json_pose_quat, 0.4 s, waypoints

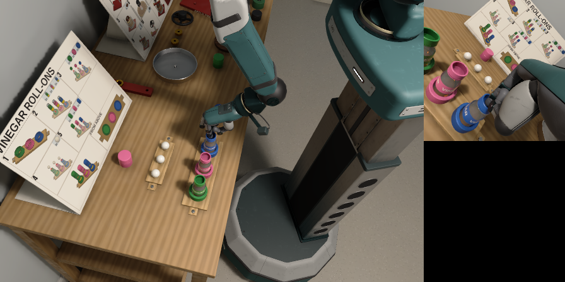R 380 -56 98, 13 -3 -99, 97 -22 13, 0, tips 21 44 80, 17 48 125, 6 43 74. Base. Camera 577 514 987, -18 -52 -84, -97 22 8
{"arm": {"position": [0.380, -0.056, 0.098], "rotation": [0.053, 0.778, 0.624, 0.042], "gripper": 0.000, "thumb": [0.021, 0.044, 0.080], "index": [0.017, 0.048, 0.125], "middle": [0.006, 0.043, 0.074]}, "base": [0.000, 0.000, 0.000]}

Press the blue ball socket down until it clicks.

{"arm": {"position": [0.372, -0.055, 0.078], "rotation": [0.050, 0.778, 0.625, 0.039], "middle": [0.006, 0.044, 0.074]}, "base": [0.001, 0.000, 0.001]}
